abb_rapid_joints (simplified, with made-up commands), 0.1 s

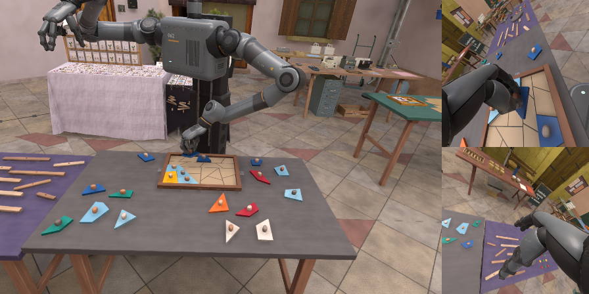R joints 52 73 -21 130 70 -98 58, 525 -209 527, 0 0 -100, 100 0 0, 96, tips 17 -13 122, 29 106 123, 6 107 125, -13 40 67. L joints 20 76 -98 133 -33 -42 85, 253 123 88, 0 -1 -100, -79 61 0, 10, tips 17 -33 123, 25 -61 124, 6 -59 124, -14 -43 57. Torso joints 708. Base. Camera 1073 706 674, -77 -40 -49, -49 87 6
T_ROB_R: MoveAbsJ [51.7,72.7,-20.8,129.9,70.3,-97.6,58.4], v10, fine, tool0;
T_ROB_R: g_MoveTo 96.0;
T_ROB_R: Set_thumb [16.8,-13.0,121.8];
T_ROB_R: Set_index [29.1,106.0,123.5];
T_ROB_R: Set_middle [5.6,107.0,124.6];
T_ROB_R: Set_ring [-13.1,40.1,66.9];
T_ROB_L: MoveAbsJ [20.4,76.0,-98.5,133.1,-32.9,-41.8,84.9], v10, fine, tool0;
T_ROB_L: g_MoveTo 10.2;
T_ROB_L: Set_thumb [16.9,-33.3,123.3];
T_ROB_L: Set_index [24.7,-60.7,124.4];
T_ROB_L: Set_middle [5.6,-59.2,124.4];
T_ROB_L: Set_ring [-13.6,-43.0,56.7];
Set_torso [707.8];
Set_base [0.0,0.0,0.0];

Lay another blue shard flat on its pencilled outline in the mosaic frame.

T_ROB_R: MoveAbsJ [51.7,72.6,-20.8,129.9,70.3,-97.6,58.4], v10, fine, tool0;
T_ROB_R: Set_thumb [16.8,-12.7,121.9];
T_ROB_R: Set_ring [-13.5,39.6,67.7];
T_ROB_L: MoveAbsJ [17.4,61.3,-97.3,130.9,-29.9,-58.7,85.1], v600, fine, tool0;
T_ROB_L: g_MoveTo 0.0;
T_ROB_L: Set_thumb [19.2,-48.0,118.4];
T_ROB_L: Set_index [23.7,-52.4,121.6];
T_ROB_L: Set_middle [5.6,-52.5,121.1];
T_ROB_L: Set_ring [-13.5,-43.1,56.7];
Set_base [-0.2,0.0,0.0];
